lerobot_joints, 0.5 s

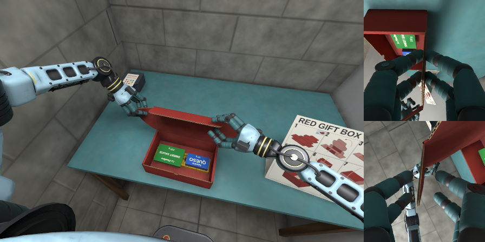R joints 30 57 -58 119 -67 11 -37, 458 -22 1083, 42 89 -18, -43 3 -90, 29, tips 19 -23 131, 19 23 131, -19 22 131, -19 -26 130. L joints 90 56 -114 72 -44 66 -2, 521 276 1004, -4 -57 -82, 100 -4 -2, 0, tips 19 6 130, 19 -6 131, -19 -7 130, -19 5 131. Torso joints 818. Base. Head 13 52. Camera 128 18 1511, 60 14 -79, 22 -97 0
{"right_j1.pos": 29.8, "right_j2.pos": 56.5, "right_j3.pos": -58.4, "right_j4.pos": 118.8, "right_j5.pos": -67.2, "right_j6.pos": 11.1, "right_j7.pos": -36.8, "right_grip.pos": 26, "right_thumb_x.pos": 18.7, "right_thumb_y.pos": -22.8, "right_thumb_z.pos": 131.2, "right_index_x.pos": 18.6, "right_index_y.pos": 22.6, "right_index_z.pos": 130.7, "right_middle_x.pos": -18.6, "right_middle_y.pos": 22.1, "right_middle_z.pos": 131.0, "right_ring_x.pos": -18.6, "right_ring_y.pos": -26.5, "right_ring_z.pos": 130.5, "left_j1.pos": 90.5, "left_j2.pos": 55.7, "left_j3.pos": -113.6, "left_j4.pos": 72.3, "left_j5.pos": -44.2, "left_j6.pos": 65.9, "left_j7.pos": -2.5, "left_grip.pos": 0, "left_thumb_x.pos": 18.7, "left_thumb_y.pos": 6.0, "left_thumb_z.pos": 129.9, "left_index_x.pos": 18.6, "left_index_y.pos": -6.4, "left_index_z.pos": 131.2, "left_middle_x.pos": -18.6, "left_middle_y.pos": -7.3, "left_middle_z.pos": 130.3, "left_ring_x.pos": -18.6, "left_ring_y.pos": 5.3, "left_ring_z.pos": 130.7, "t1.pos": 818.2, "forward.pos": 0.0, "left.pos": 0.0, "turn_left.pos": 0.0, "pan.pos": 12.9, "tilt.pos": 51.9}

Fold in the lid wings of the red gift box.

{"right_j1.pos": 45.9, "right_j2.pos": 71.7, "right_j3.pos": -62.6, "right_j4.pos": 121.9, "right_j5.pos": -62.4, "right_j6.pos": 27.2, "right_j7.pos": -4.2, "right_grip.pos": 26, "right_thumb_x.pos": 18.7, "right_thumb_y.pos": -22.6, "right_thumb_z.pos": 131.3, "right_index_x.pos": 18.6, "right_index_y.pos": 21.9, "right_index_z.pos": 130.8, "right_middle_x.pos": -18.6, "right_middle_y.pos": 22.0, "right_middle_z.pos": 131.1, "right_ring_x.pos": -18.6, "right_ring_y.pos": -23.3, "right_ring_z.pos": 130.6, "left_j1.pos": 90.5, "left_j2.pos": 55.6, "left_j3.pos": -113.6, "left_j4.pos": 72.2, "left_j5.pos": -44.2, "left_j6.pos": 65.9, "left_j7.pos": -2.5, "left_grip.pos": 0, "left_thumb_x.pos": 18.6, "left_thumb_y.pos": -14.4, "left_thumb_z.pos": 117.5, "left_index_x.pos": 18.6, "left_index_y.pos": 27.4, "left_index_z.pos": 105.9, "left_middle_x.pos": -18.6, "left_middle_y.pos": 24.3, "left_middle_z.pos": 108.6, "left_ring_x.pos": -18.6, "left_ring_y.pos": -27.1, "left_ring_z.pos": 107.1, "t1.pos": 818.7, "forward.pos": 0.0, "left.pos": 0.0, "turn_left.pos": 0.0, "pan.pos": 12.9, "tilt.pos": 51.9}
